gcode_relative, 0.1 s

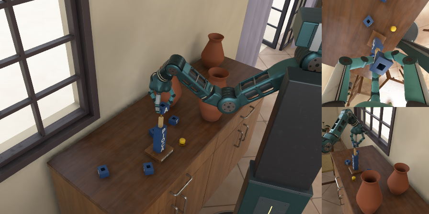R 31 538 279, 0 -1 -100, -42 -91 1, 38, tips 0 -14 146, 29 17 152, -29 17 152. Base. Camera -996 283 1094, 77 19 -61, 27 -96 5

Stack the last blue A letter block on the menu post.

G91 G1 X-1.9 Y0.9 Z-2.4 A0.2 B0.2 C0.4 S22.3
